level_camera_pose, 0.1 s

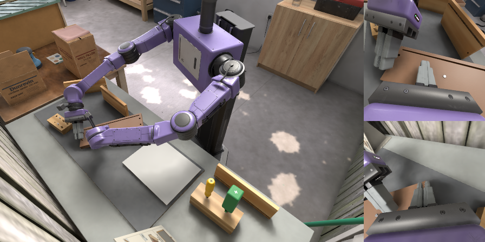R -448 807 622, 17 59 -79, -98 20 -6, 6. L -363 800 659, -32 63 71, 91 0 41, 0. Base. Camera 1624, 3 74 67, 100 -4 0
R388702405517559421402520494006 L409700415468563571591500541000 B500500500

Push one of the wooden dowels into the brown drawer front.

R388703405518560422402521494000 L409702415469564570591500541000
